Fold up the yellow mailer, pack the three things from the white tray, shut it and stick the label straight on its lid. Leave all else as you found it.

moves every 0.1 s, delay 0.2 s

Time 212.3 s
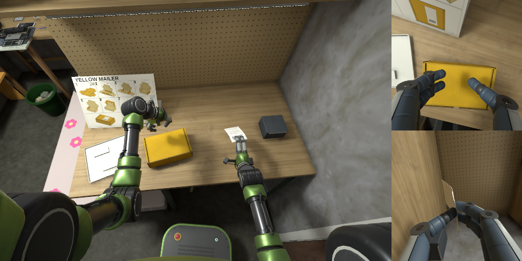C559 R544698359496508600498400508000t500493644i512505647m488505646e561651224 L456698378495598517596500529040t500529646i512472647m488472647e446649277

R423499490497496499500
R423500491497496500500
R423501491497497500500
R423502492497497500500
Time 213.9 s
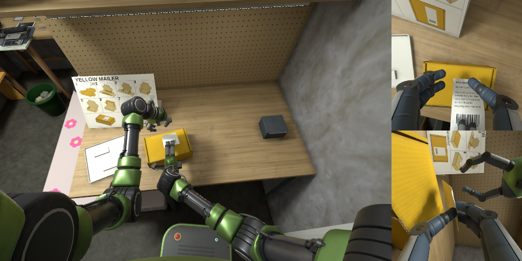C559 R471702355490517598495401517000t500493644i512505646m488505646e542651253 L456698378495598517596500529040t500529646i512472647m488472647e446649277

hold
R501500499
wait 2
R501508500 L506504498
R500517501 L511511498
R499522503 L515519497
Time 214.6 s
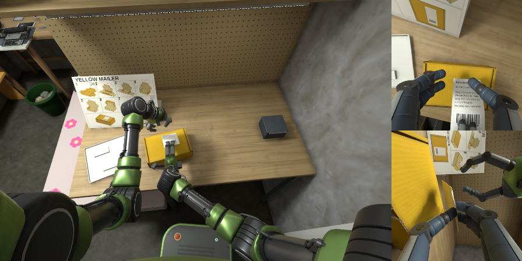C559 R471702355490517598495402517000t500493644i512505646m488505646e542651253 L456698378495598517596500529040t500529646i512472647m488472647e446649277

R499523504 L517525497500499500500
R500519503 L516529497
R500515502 L514531497
R500508501 L510528497
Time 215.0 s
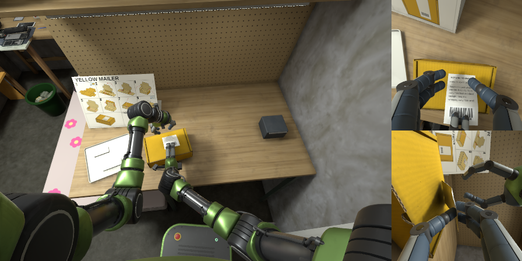C559 R471710356490517598495401516000t500493644i512505646m488505646e539650255 L461705377495599516596500529040t500529646i512472647m488472647e447649276

L506524498
R501501499 L504519498
R501501499 L502516499
L501513499
